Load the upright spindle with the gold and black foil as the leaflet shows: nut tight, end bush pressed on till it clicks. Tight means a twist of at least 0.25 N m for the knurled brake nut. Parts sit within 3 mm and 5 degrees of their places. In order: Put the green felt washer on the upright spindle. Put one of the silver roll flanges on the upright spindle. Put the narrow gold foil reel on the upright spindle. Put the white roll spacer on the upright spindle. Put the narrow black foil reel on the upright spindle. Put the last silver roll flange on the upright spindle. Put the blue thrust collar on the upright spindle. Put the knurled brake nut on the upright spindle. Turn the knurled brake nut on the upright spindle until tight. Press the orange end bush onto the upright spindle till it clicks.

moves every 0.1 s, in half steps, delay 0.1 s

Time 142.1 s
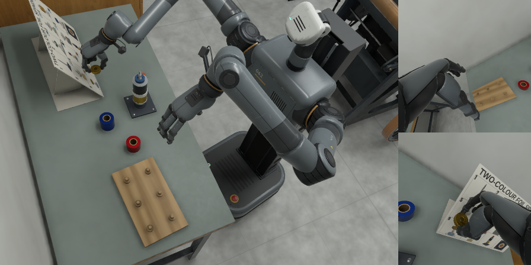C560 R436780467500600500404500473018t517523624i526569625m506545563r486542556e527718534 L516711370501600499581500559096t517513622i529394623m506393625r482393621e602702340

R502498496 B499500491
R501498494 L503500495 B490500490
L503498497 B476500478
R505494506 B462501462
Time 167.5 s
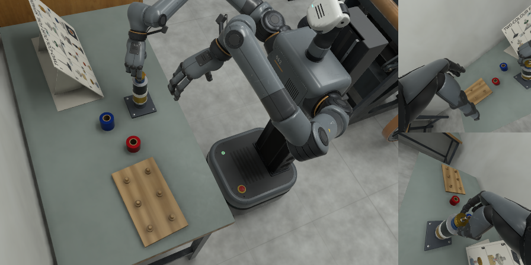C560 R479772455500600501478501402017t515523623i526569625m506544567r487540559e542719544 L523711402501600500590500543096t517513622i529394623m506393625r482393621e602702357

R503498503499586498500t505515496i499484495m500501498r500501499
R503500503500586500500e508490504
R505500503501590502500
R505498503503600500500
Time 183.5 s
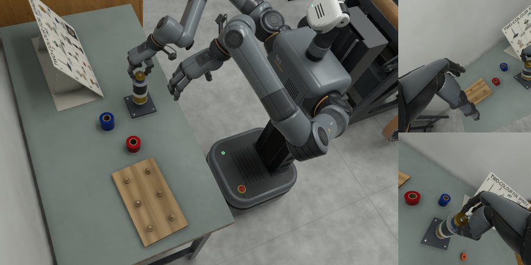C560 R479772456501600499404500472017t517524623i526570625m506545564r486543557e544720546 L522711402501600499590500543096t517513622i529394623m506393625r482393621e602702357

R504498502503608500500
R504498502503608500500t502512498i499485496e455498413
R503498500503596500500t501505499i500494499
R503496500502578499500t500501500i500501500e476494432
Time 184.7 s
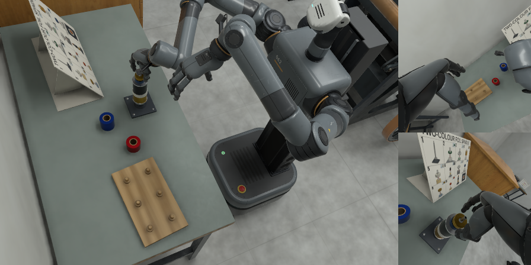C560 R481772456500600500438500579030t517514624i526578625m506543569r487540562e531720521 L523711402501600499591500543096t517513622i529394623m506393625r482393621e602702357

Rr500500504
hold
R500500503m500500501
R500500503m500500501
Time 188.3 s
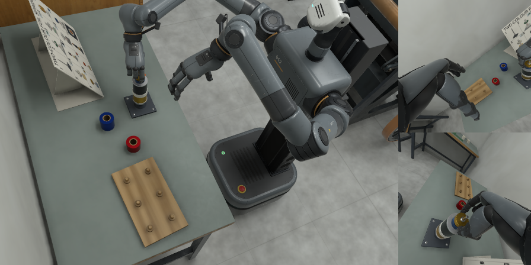C560 R479773455500600501504501400017t515523623i526570625m506544568r487540560e537725538 L523711402501600500590500543096t517513622i529394623m506393625r482393621e602702357

R502498506498594501500
R502500506497590500500t504515497m500500497r500501499
R504500505499590498500
R504500505500592500500
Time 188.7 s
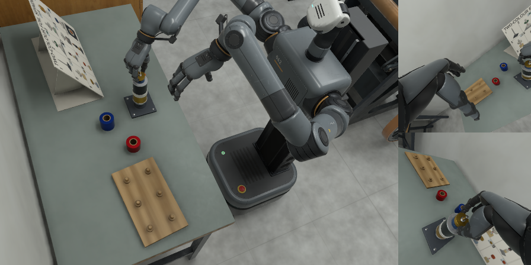C560 R479773455501600500439500421017t515523623i526570625m506544565r487542557e546721548 L523711401501600500590500543096t517513622i529394623m506393625r482393621e602702357

R504500505500594500500e493494488
R505500503502602499500
R504500502503612500500
R504500502503620500500
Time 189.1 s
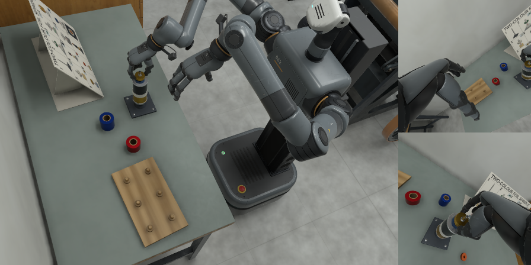C560 R480773456501600499402501482017t516524624i526570625m506544564r487542557e544720546 L523711402501600499590500543096t517513622i529394623m506393625r482393621e602703357

R504498502503620500500t504512497i499485496m500501500r500501499e448500414
R504498502503606500500t501505499i499494499
R504498502503588500500t499501500i500501500m500499500r500499500
R503498500503554500500t499500500i500502500m500499500r500499501
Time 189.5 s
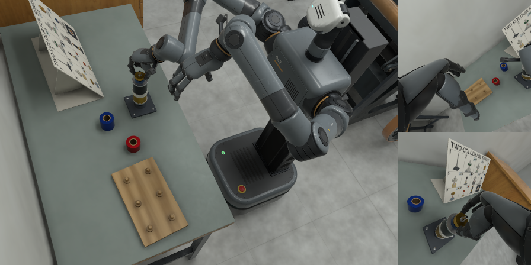C560 R481772456500600499419500559019t516522624i526570625m506545563r486543556e534721530 L523711401501600499590500543096t517513622i529394623m506393625r482393621e602702357

R501498502503522500500t500499500i500503500
Ri500502500
Rt501497500i500504500m500500501
Rt501494500i500506500m500500505r500499504
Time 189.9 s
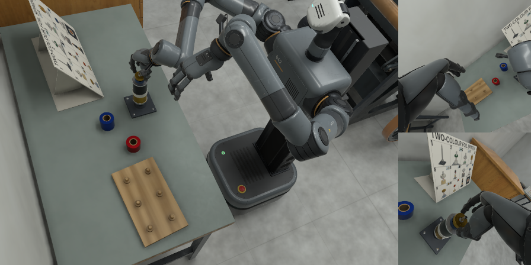C560 R481772456500600500431500572022t516519624i526573625m506544564r487542557e532721524 L523711402501600499590500543096t517513622i529394623m506393625r482393621e602702357

R500500500500496500500t501494500i500504500m500499507r500498506
R500500500500470500500t501497500m500499507r500498506e512492527
R499500498500438500500m500501506r500500505
R498500501499412498500t500501500
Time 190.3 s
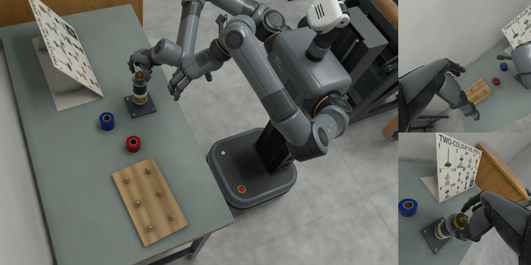C560 R480772456500600500420500561029t517514624i526577625m506542571r487540564e532721526 L523711401501600500590500543096t517513622i529394623m506393625r482393621e602702357

R497502503497392500500m500501503
R496500501498382501500r500500501e554494585
R497500500498382501500
R497498497498390501500r500500501
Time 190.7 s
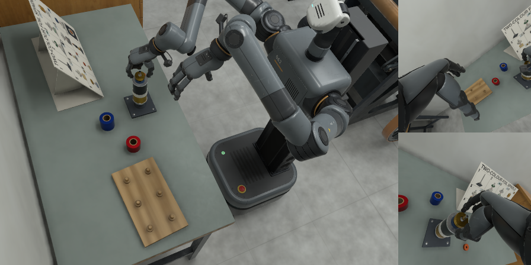C560 R480773456501600501400501497029t517515624i526577625m506544575r487540566e541720542 L523711402501600500590500543096t517513622i529394623m506393625r482393621e602702357

R497498497497398503500
R496498498496406501500
R496496498497410500500
R497498497498412501500
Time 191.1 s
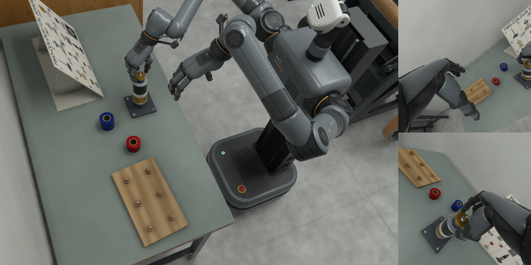C560 R479773456500600501436501423029t517515624i526577625m506544575r487540567e546720549 L523711402501600499590500543096t517513622i529394623m506393625r482393621e602702357

R498498494498408501500e469526471
R498498494500402500500e452546454
R501500494500394500500
R501502494500388500500
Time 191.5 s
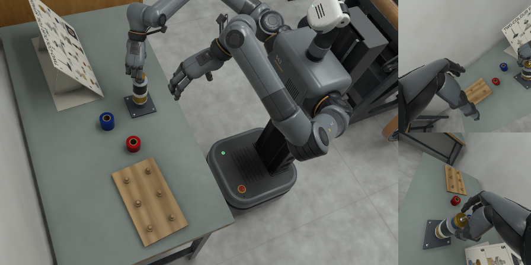C560 R479773455499600501501501400029t517515624i526577625m506544575r487540567e540725543 L523711402500600499590500543096t517513622i529394623m506393625r482393621e602702357

R502502493502390499500t500505500i499494500
R503500495502404499500t500511500i499489500e460516404
R505500496502432499500t500512500i499487500
R504498499502466499500t500507500i500498500
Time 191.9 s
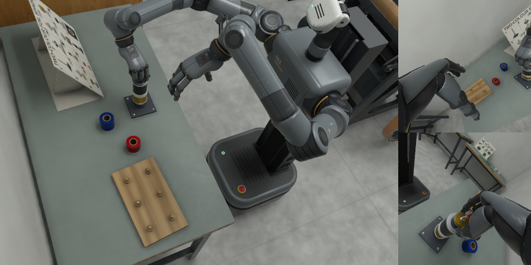C560 R479773453499600499569500427020t517521624i526571626m506544575r487540567e530732525 L523711401501600499590500543096t517513622i529394623m506393625r482393621e602702357

Rt501508498i499490497m500500499r500500499
Rt502520494i498480493m500500497r500500497
R501500502t504528491i498472489
R501500502502508499500m500500497r500500497
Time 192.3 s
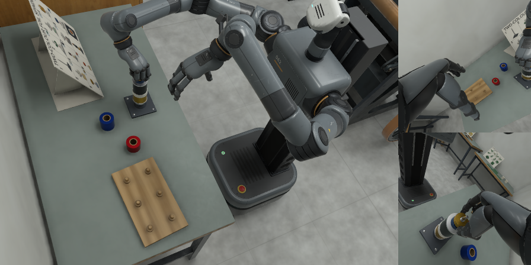C560 R479773454500600499575500434017t515523623i526569625m506544573r487541565e528732520 L523711402501600499590500543096t517513622i529394623m506393625r482393621e602702357

R500498503500522500500i498473490m500500497r500500497
R500498503500532500500t505519495i498480494m500500497r500500497
R500498503500536500500t506517496i499481495m500500497r500500497
R500498503500538500500t507520495i498478493m500500497r500500497
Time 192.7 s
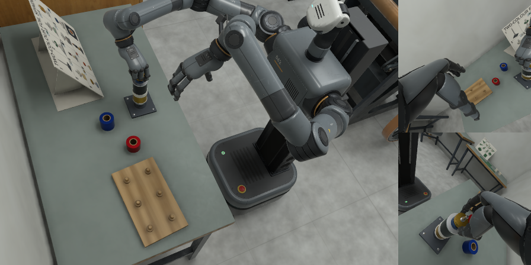C560 R479773454500600500563500422017t513523623i526569625m506544569r487541561e530732524 L523711402501600500590500543096t517513622i529394623m506393625r482393621e602702357

R501498504500538500500t507523494i498475492m500500497e517488540
R501498504500538500500t507526492i498473490m500500497r500501498
R501498504500538500500t508529491i498471488m500500497r500501498
R501498504500538500500m500501498
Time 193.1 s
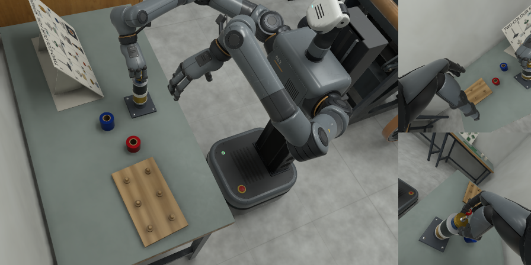C560 R479773454500600500539500408016t513523623i525569625m506544566r487541558e533730531 L523711401501600500590500543096t517513622i529394623m506393625r482393621e602702357

R501498504500538500500m500501498r500501499
R501498504498538501500t510529491
R501498504498538501500
R501498504499538498500
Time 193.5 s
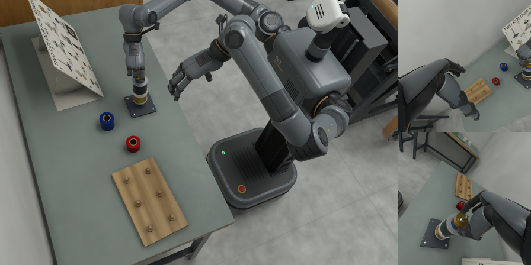C560 R479773454500600500512500401016t512524623i525568625m506545563r487542557e537729538 L523711401501600500590500543096t517513622i529394623m506393625r482393621e602702357

R501498504499538498500
R503498503500538500500t512529491i498471488e522478524
R503496503500538500500
R503496503500532500500
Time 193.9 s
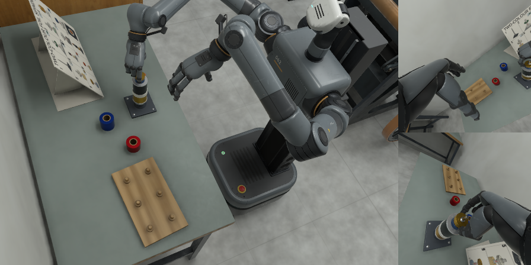C560 R479773455500600500485500401016t512524623i525568625m506545563r487542557e541726543 L523711402501600500590500543096t517513622i529394623m506393625r482393621e602703357

R504496502500518500500
hold
hold
R504498502500516500500t513529491
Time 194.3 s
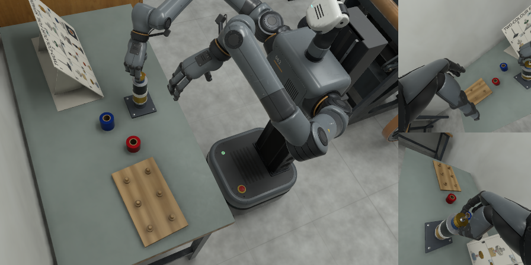C560 R478773455500600500475500403016t512524623i525568625m506545563r487542557e542725545 L522711402501600500590500543096t517513622i529394623m506393625r482393621e602703357

R505498503500530500500
R505496503500534500500
R505496503500534500500
R505498503500536500500t514528491
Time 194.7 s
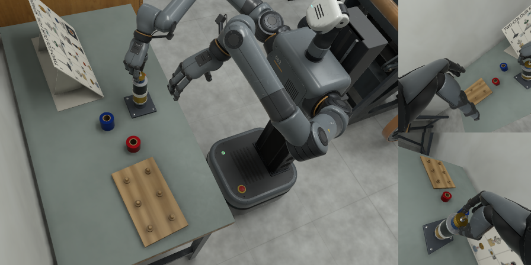C560 R478773455500600500457500410016t512524623i525568625m506545563r486542557e544724547 L522711402501600500590500543096t517513622i529394623m506393625r482393621e602703357

R507496502500536500500
R507496502500536500500
R506498501500536500500t515528491
R506498501502536499500
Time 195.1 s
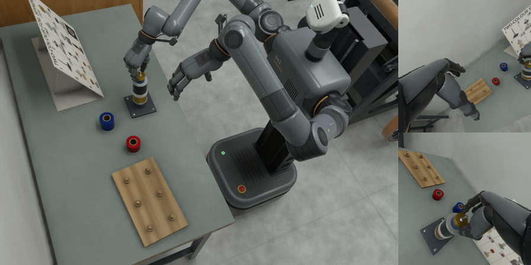C560 R479773455500600499436499423016t513524623i525569625m506545563r486542557e546723549 L522711402501600500590500543096t517513622i529394623m506393625r482393621e602703357

R504498502500534500500
R503498503500524500500
hold
hold
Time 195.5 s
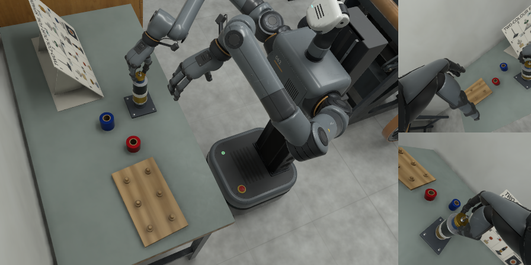C560 R479773456500600500423500436017t514524623i526569625m506545563r486542557e546723549 L523711402501600500590500543096t517513622i529394623m506393625r482393621e602703357

R501498502500490500500t511522494i498477492
R501498502500478500500t504508499i499492498
R501498502500484500500t500499500i500501500
Ri500501500
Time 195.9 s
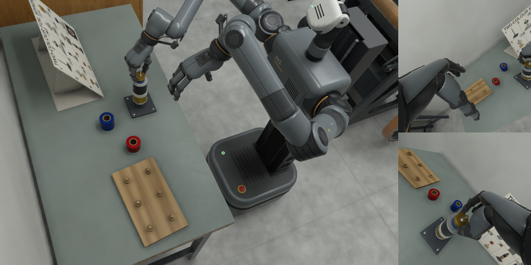C560 R479773456500600500430500429018t515523624i526570625m506545563r486542557e546723549 L523711402501600499590500543096t517513622i529394623m506393625r482393621e602703357

Rt499498500i500501500
Rt500498500i500501500
Rt500494500i500504500m500500502r500499501
R500498500t501491500i501509500m500499506r500499505
R500496500t502493500m500498507r500498506
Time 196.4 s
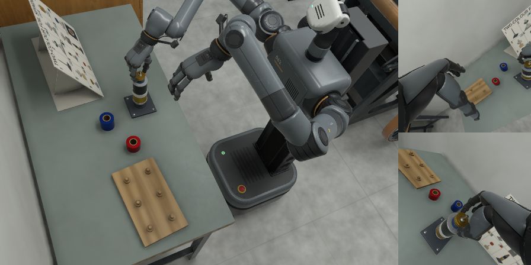C560 R479773456500600500430500429023t514520624i526574625m506545564r487542557e546723549 L523711402501600499590500543096t517513622i529394623m506393625r482393621e602703357

R500484500i500503500m500499507r500499506
R500470503m500500506r500499505
R502464527500502500500t501500500i500498500
R503466554500504500500t501502500i500498500r500500502
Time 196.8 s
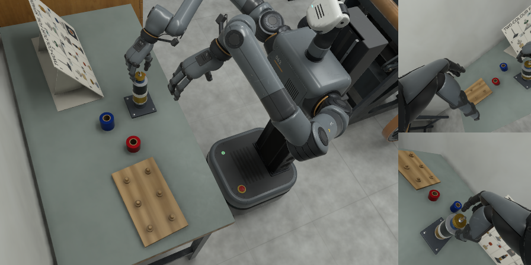C560 R479769456500600500430500429032t516513624i527580625m506543572r487540564e546722549 L523711402501600499590500543096t517513622i529394623m506393625r482393621e602703357

R506488580500506500500t501504500i500497500
R506514599500508500500t501510499i500491499m500500499r500501499
R504532603500510500500t500501500i500497500m500500501r500500501
R504542600502510499500i500501500r500500501
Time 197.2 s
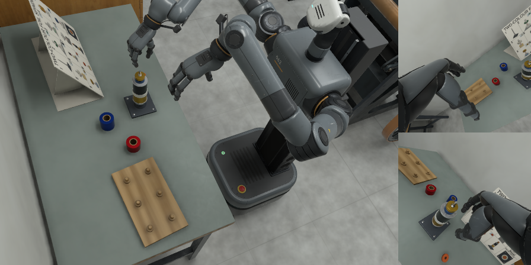C560 R480767472499600500427499432025t517518623i526576625m506544574r487540566e557719558 L523711402501600500590500543096t517513622i529394623m506393625r482393621e602703357

R505558589502510499500
R504572574500510500500t500498500
R501586556500508500500i500501500
R500596538500508500500
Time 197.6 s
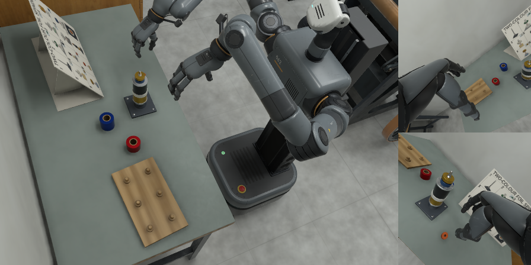C560 R481779491499600500422499437027t517516623i526576625m506543575r487540567e568717564 L523711402501600500590500543096t517513622i529394623m506393625r482393621e602703357

R501602523500508500500
R502596512500506500500
R502572506500504500500
R503544503
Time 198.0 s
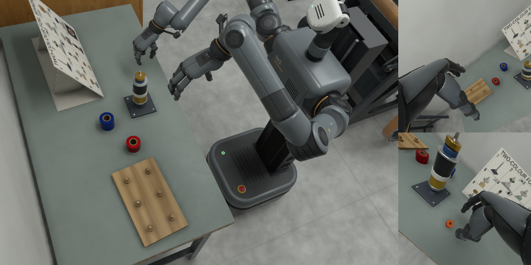C560 R481800497500600500419500441028t517516623i526577625m506543575r487540567e567720564 L523711402501600499590500543096t517513622i529394623m506393625r482393621e602703357

R500518503500502500500
hold
R500500500
hold
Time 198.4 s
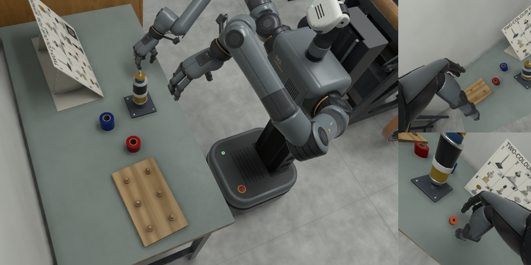C560 R481806497500600500418500443028t517516623i526577625m506543575r487540567e565721564 L523711402501600499590500543096t517513622i529394623m506393625r482393621e602703357

R500502500
R495516494
R488534489
R486546486
R486552489t500502500i500497500e467522485
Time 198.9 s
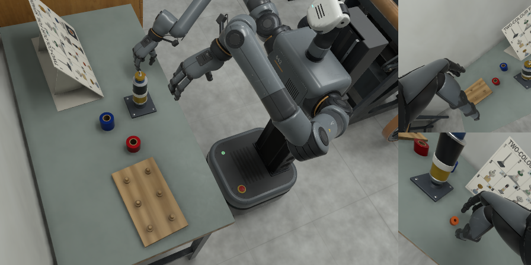C560 R480808497500600500418500443028t517516623i526577625m506543575r487540567e563724563 L523711402500600499590500543096t517513622i529394623m506393625r482393621e602703357

R492546494
R497532497t500511499i499489498m500500498r500500498
R501520502t500504500i500497500m500501500r500500499
Rt500507499i499492499m500500499
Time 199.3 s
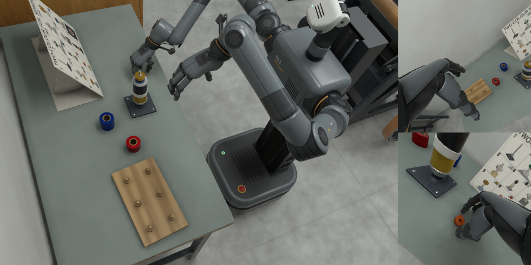C560 R478819495500600500418500443022t517519623i526572625m506544575r487540566e557728561 L523711402501600499590500543096t517513622i529394623m506393625r482393621e602702357

Rt500498501i500503501m500500501r500500501
hold
hold
Rt500499500
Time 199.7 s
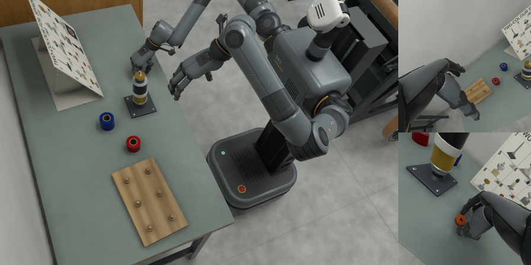C560 R478820495500600500418500443019t517522624i526570625m506544575r487540566e557728561 L523711402501600499590500543096t517513622i529394623m506393625r482393621e602702357

R500500500t500506500i499494500
R499502498t500507500i499489500
Ri499494500
Rt500506500i499494500
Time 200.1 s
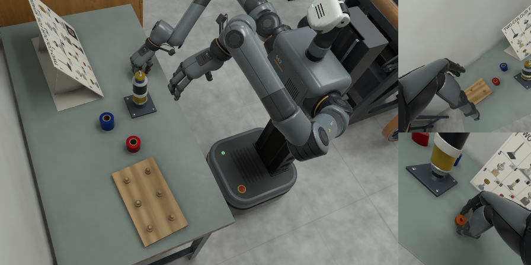C560 R478820495500600500418500443013t517524624i525565626m506544575r487540567e557728561 L523711402501600499590500543096t517513622i529394623m506393625r482393621e602702357

Rt501507498i500494498m500500499
Rt501512497i499488496m500500497r500500497
Rt502517495i499484494
R500502500t502516496i499486495m500500497r500500497
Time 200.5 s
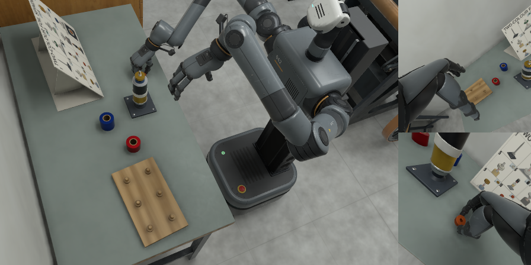C560 R478820494500600500418500443011t516525624i525563625m506544573r487540565e557728561 L523711402501600499590500543096t517513622i529394623m506393625r482393621e602702357

Rt503513497i499488496m500500497r500500497
R500494500t503509498i500492497m500500497r500500497
R500482500t503507499i500494498m500500497r500500497
R499458498m500500497r500500497
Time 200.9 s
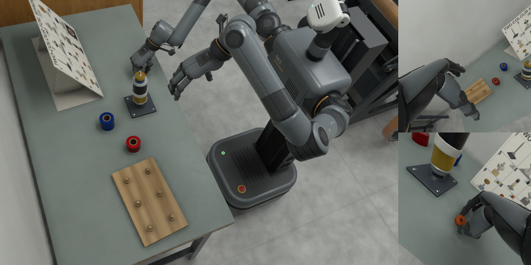C560 R478819494500600500418500443011t516526624i525564625m506544569r487540561e557728561 L523711402501600499590500543096t517513622i529394623m506393625r482393621e602702357

R500432497m500500497
R502412493500498500500m500500497r500501498
R501404486t501508498i499492498
R499404477502498499500m500501498r500501499
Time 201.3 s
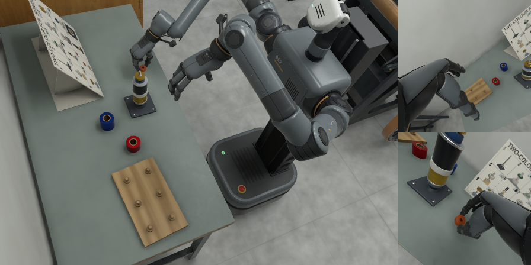C560 R478804493500600500419499442012t517526624i525564625m506544566r487541558e561723562 L523711402501600499590500543096t517513622i529394623m506393625r482393621e602702357

R497408468502496499500r500501499
R497410461500496500500r500501499
R499412454500494500500
R499414449500494500500t502507499
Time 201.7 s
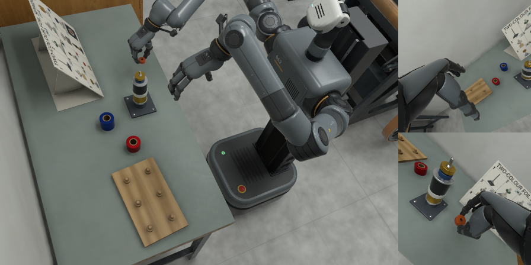C560 R477784486500600500420500440012t516526623i525564625m506545564r487542557e563720562 L523711402501600499590500543096t517513622i529394623m506393625r482393621e602702357

R498414447500494500500
R496418444500494500500
R498422440502494499500
R497434433502494499500e458494464
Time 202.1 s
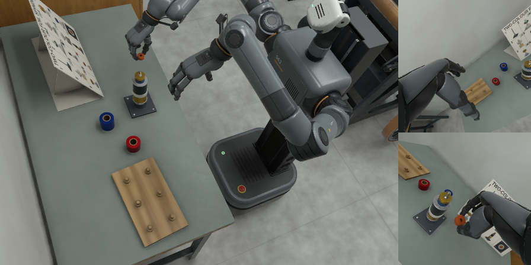C560 R477766475500600500423500436012t516525624i525564625m506545564r486542557e558719558 L523711402501600499590500543096t517513622i529394623m506393625r482393621e602702357

R496456423500494500500
R496480426500494500500
R499500444
R499504467
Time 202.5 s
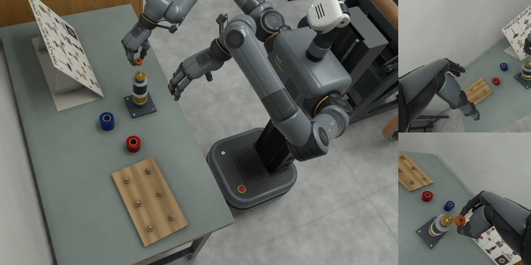C560 R476758459501600501426501433012t516525624i525564625m506545564r486542557e548719550 L523711401501600499590500543096t517513622i529394623m506393625r482393621e602702357

R501504489498500501500
hold
hold
hold
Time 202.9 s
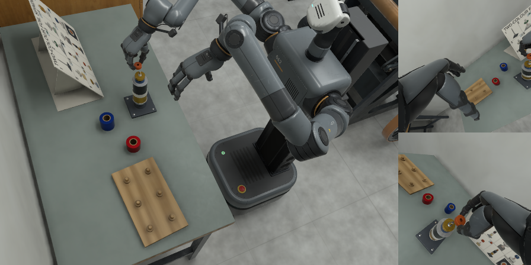C560 R476759457500600500426500433012t516525624i525564625m506545564r486542557e546720548 L523711402501600499590500543096t517513622i529394623m506393625r482393621e602702357

R506508495
R514518491
R513522494
R504520499
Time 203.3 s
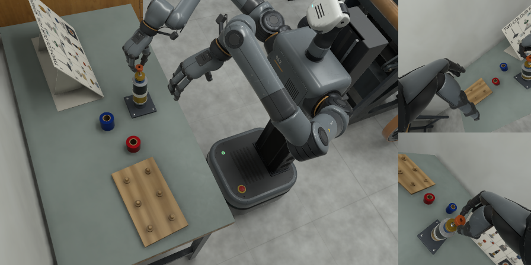C560 R478762456500600500426500433012t516525624i525564625m506545564r486542557e546720548 L523711402501600499590500543096t517513622i529394623m506393625r482393621e602702357

R500520500
R500520500
R500518500
R501516502
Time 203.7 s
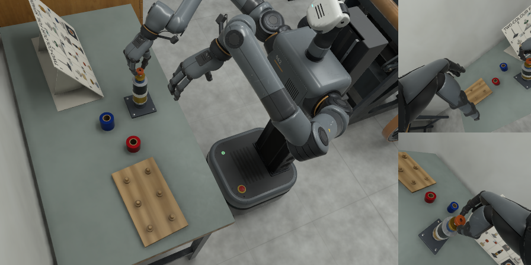C560 R478766456500600500426500433012t516525624i525564625m506545564r486542557e546721548 L523711402501600499590500543096t517513622i529394623m506393625r482393621e602702357

R501514502
R500510500
R500508500t501509498
Rt502510498i499491497
